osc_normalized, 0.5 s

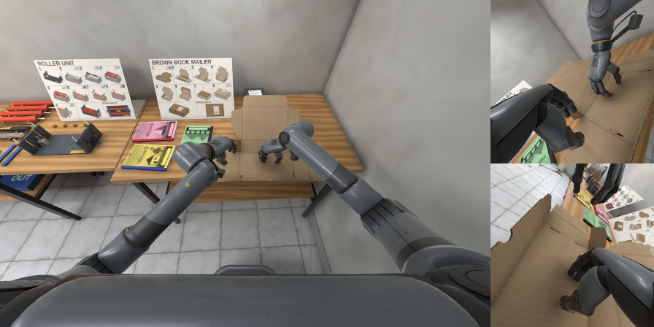R 593 -118 23, 5 -12 -99, 31 95 -10, 40, tips 17 19 123, 26 76 125, 6 75 124, -15 76 121. L 541 66 120, 25 -13 -96, -84 46 -29, 40, tips 17 -19 123, 26 -75 125, 6 -75 125, -15 -75 121. Base. Head 0 54. Camera 121 1 648, 59 0 -81, 0 -100 0

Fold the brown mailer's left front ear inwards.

[0.000, 0.000, 0.000, 0.000, 0.000, 0.000, 0.14, 0.000, 0.000, 0.000, 0.000, -0.006, 0.004, 0.000, 0.000, 0.000, 0.000, 0.000, 0.000, -0.424, -0.023, -0.321, -0.149, -0.256, 0.077, 0.16, 0.000, 0.000, 0.000, 0.000, 0.000, 0.000, 0.000, 0.000, 0.000, 0.000, 0.000, 0.000, 0.000, 0.000, 0.000, 0.000, 0.000]
